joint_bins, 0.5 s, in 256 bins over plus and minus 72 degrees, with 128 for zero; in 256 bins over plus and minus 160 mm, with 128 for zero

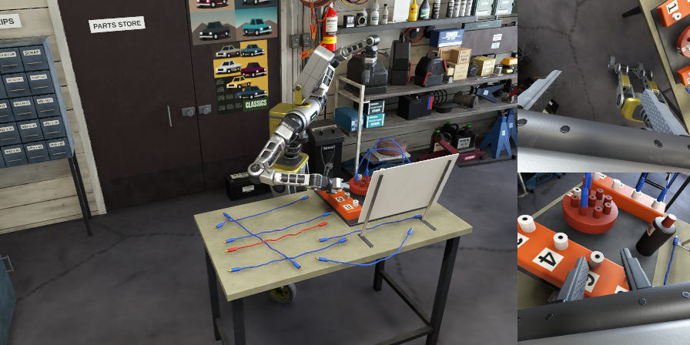R joints -29 57 24 112 116 -62 83, 365 -300 144, 41 78 -47, 89 -22 41, 46. L joints -4 133 34 83 135 -115 19, 325 360 520, 0 0 -100, 0 -100 0, 110. Torso joints 478. Base. Camera 787 -2089 1151, -39 80 -45, 91 42 -4

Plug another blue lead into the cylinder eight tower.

101 119 151 130 130 129 153 106 128 128 128 128 128 128 128 255 128 128 128 128
